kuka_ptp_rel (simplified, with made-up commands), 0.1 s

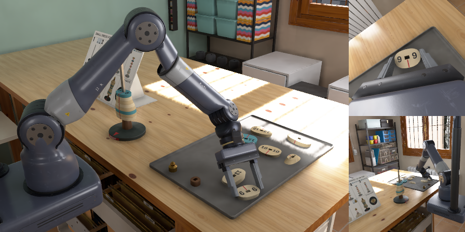R joints 28 56 80 -54 51 117, 455 -374 23, -20 -61 -77, -95 31 0, 69. Torso joints 589. Base. Camera -228 -888 647, 58 69 -43, 76 -65 -3

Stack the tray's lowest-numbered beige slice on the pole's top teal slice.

PTP_REL {A1 0.00, A2 -0.61, A3 0.08, A4 0.34, A5 0.31, A6 -0.55}
GRIP(62.8)
